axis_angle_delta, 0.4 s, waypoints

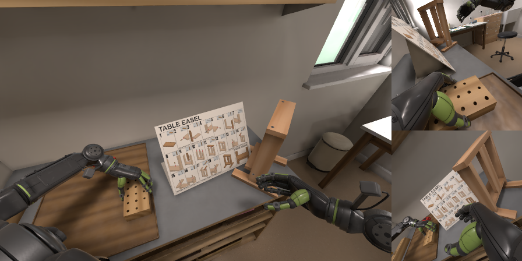R 382 -61 224, -32 90 -30, 94 27 -18, 70, tips 15 5 125, 21 89 126, 4 90 126, -12 90 122, -28 91 108. L 308 368 43, -30 -32 -90, -62 78 -8, 86, tips 16 4 124, 21 -99 126, 4 -95 126, -12 -94 122, -27 -102 103. Base. Head 22 40. Camera 100 32 637, 71 29 -64, 37 -93 0

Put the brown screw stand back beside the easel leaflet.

right position: 0.1 0.1 0.0; gripper: 7.0; thumb: 0.0 -0.1 0.0; index: 0.0 0.0 0.0; middle: 0.0 0.0 0.0; ring: 0.0 0.0 0.0; little: 0.0 0.0 0.0
left position: 0.2 0.5 3.8; rotation: -0.25 0.79 0.56 0.6; gripper: 7.1; thumb: 0.1 -4.8 -0.4; index: -0.1 2.0 0.3; middle: 0.1 1.2 -0.1; ring: 0.0 0.5 0.0; little: -0.1 0.2 0.1
base: 0.0 0.0 0.0
